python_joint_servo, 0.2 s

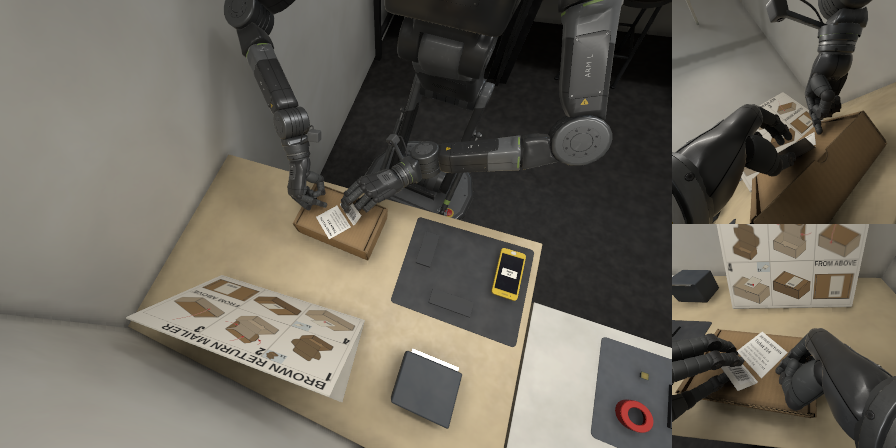R joints 58 44 -88 94 40 -30 88, 508 -100 877, -3 59 -81, 99 -8 -9, 0, tips 21 44 80, 17 47 124, 6 44 74, -10 40 66, -22 38 60. L joints 41 29 -88 94 -60 -43 113, 488 -22 896, 66 -39 -64, -55 32 -77, 18, tips 15 -30 124, 23 -63 125, 6 -63 125, -10 -41 66, -22 -39 60. Torso joints 385. Base. Camera 764 217 1637, -27 -31 -91, -50 86 -14
right.servo_j([1.018, 0.771, -1.531, 1.645, 0.705, -0.531, 1.539])
right.gripper.move(0.000)
right.move_thumb(0.021, 0.044, 0.080)
right.move_index(0.017, 0.047, 0.124)
right.move_middle(0.006, 0.044, 0.074)
right.move_ring(-0.010, 0.040, 0.066)
right.move_little(-0.022, 0.038, 0.060)
left.servo_j([0.722, 0.510, -1.542, 1.646, -1.053, -0.755, 1.965])
left.gripper.move(0.018)
left.move_thumb(0.015, -0.030, 0.124)
left.move_index(0.023, -0.063, 0.125)
left.move_middle(0.006, -0.063, 0.125)
left.move_ring(-0.010, -0.041, 0.066)
left.move_little(-0.022, -0.039, 0.060)
torso.move(0.385)
base.move(0.000, 0.000, 0.000)

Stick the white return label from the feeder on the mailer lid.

right.servo_j([1.016, 0.768, -1.533, 1.640, 0.702, -0.532, 1.538])
right.move_index(0.016, 0.052, 0.126)
left.move_index(0.023, -0.064, 0.125)
left.move_little(-0.021, -0.039, 0.060)
